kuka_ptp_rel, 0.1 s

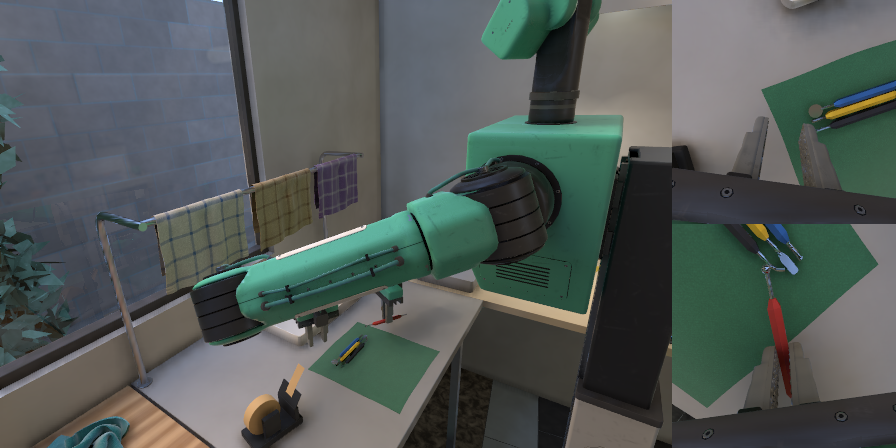R joints 32 28 -65 109 41 -97 9, 430 -87 67, -1 -1 -100, 84 -54 -1, 11. L joints 70 38 -102 105 63 -66 45, 517 143 101, 8 -6 -99, -49 -87 1, 29. Torso joints 793. Base. Camera -40 773 730, 56 -75 -34, -81 -58 -5

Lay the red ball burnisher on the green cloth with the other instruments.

R: PTP_REL {A1 0.94, A2 -1.12, A3 -1.17, A4 -1.08, A5 -0.03, A6 0.41, A7 -2.94}
R: GRIP(7.8)
L: PTP_REL {A1 -0.22, A2 0.02, A3 0.52, A4 -0.30, A5 0.41, A6 -0.91, A7 2.67}
